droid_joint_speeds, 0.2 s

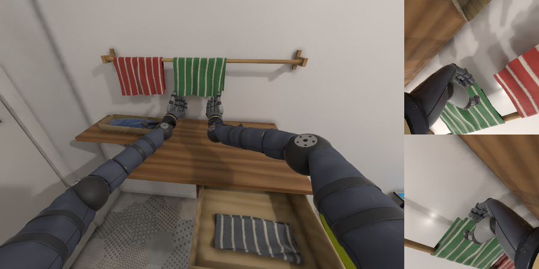R joints 93 6 -117 51 -12 -52 -56, 840 -75 977, 67 -2 75, 75 -2 -67, 36, tips 15 21 124, 21 73 125, 4 72 125, -12 73 122, -27 75 109. L joints 69 15 -59 51 -51 -19 -73, 861 129 973, 65 -13 75, -73 15 66, 35, tips 15 -21 124, 21 -72 125, 4 -72 125, -12 -73 122, -27 -75 110. Torso joints 484. Base. Head 0 33. Camera 140 0 1216, 84 0 -54, 0 -100 0

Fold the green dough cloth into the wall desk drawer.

[-0.04, -0.13, 0.02, -0.36, -0.13, 0.15, 0.11, 0.63, 0.000, 0.000, 0.000, 0.000, 0.000, 0.000, 0.000, 0.000, 0.000, 0.000, 0.000, 0.000, 0.000, 0.000, 0.000, 0.07, -0.13, 0.12, -0.25, -0.38, 0.13, 0.25, 0.63, 0.000, 0.000, 0.000, 0.000, 0.000, 0.000, 0.000, 0.000, 0.000, 0.000, 0.000, 0.000, 0.000, 0.000, 0.000, 0.000, 0.000, 0.000, 0.00, 0.00, 0.00]
